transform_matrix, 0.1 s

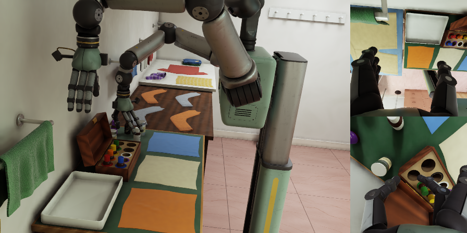R 547 -145 119, 0 2 -100, -82 57 2, 37, tips 0 -28 145, 23 102 129, 0 27 146, -23 102 129. L 521 425 424, 0 0 -100, 0 -100 0, 126, tips 0 76 145, 23 -74 147, 0 -74 147, -23 -74 147. Base. Camera 208 1389 733, 6 -94 -33, -99 -9 8
right matrix: -0.565 -0.825 -0.003 0.547 -0.825 0.565 0.023 -0.145 -0.017 0.016 -1.000 0.119; gripper: 0.037; thumb: 0.000 -0.028 0.145; index: 0.023 0.102 0.129; middle: 0.000 0.027 0.146; ring: -0.023 0.102 0.129
left matrix: 1.000 0.000 -0.002 0.521 0.000 -1.000 -0.002 0.425 -0.002 0.002 -1.000 0.424; gripper: 0.126; thumb: 0.000 0.076 0.145; index: 0.023 -0.074 0.147; middle: 0.000 -0.074 0.147; ring: -0.023 -0.074 0.147
base: 0.000 0.000 0.000

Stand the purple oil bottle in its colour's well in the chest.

right matrix: -0.594 -0.805 0.002 0.559 -0.805 0.594 0.016 -0.185 -0.014 0.008 -1.000 0.120; thumb: 0.000 -0.029 0.145; ring: -0.023 0.102 0.130
left matrix: 1.000 0.000 -0.001 0.521 0.000 -1.000 -0.001 0.424 -0.001 0.001 -1.000 0.423
